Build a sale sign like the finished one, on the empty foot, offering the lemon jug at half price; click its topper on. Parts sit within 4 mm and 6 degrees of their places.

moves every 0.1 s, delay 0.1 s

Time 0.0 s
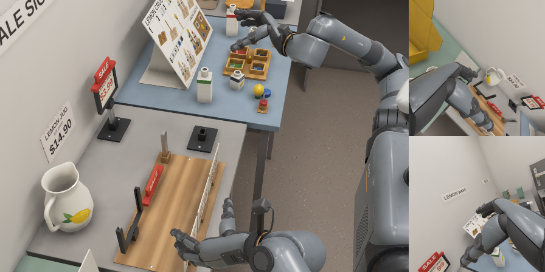C545 R526662517409534523515475596096t517487622i529606624m506607625r482607621e638695512 L503682377471536589583463542096t517513622i529394623m506393625r482393621e575667267

hold
B500500495
B500500484
B500500467
R501500501 B500500451
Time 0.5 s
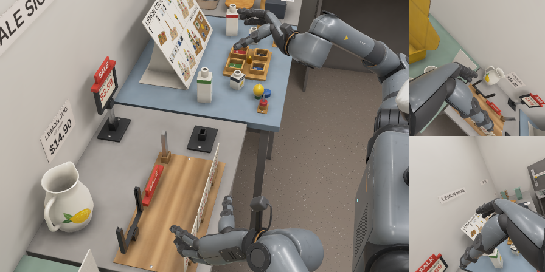C545 R531662520410534528519474595096t517487622i529606624m506607625r482607621e644695511 L503682382475536590585463538096t517513622i529394623m506393625r482393621e569668269

R502500502 L501500502 B500500439
B500500433
L500499501 B500500431
B500500431
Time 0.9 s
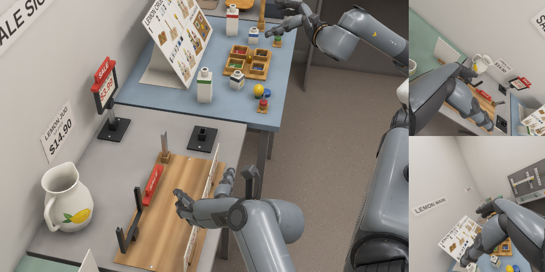C545 R564662537418534547540475588096t517487622i529606624m506607625r482607621e668696504 L505682409495536593591463519096t517513622i529394623m506393625r482393621e547667281

L500500500 B500500435
B500500444
B500500457
L500500499 B500500472
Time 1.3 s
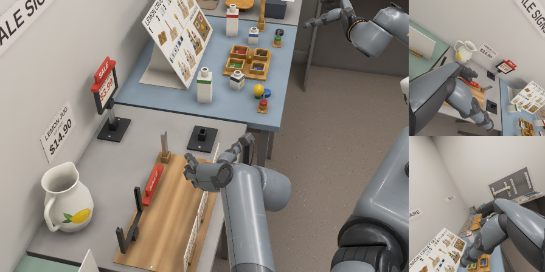C545 R589662544427534559553475581096t517487622i529606623m506607625r482607621e688696494 L511682427510536593593463504096t517513622i529394623m506393625r482393621e530667295

L499500498 B500500488
R498500499
R498500499 L499500498
hold
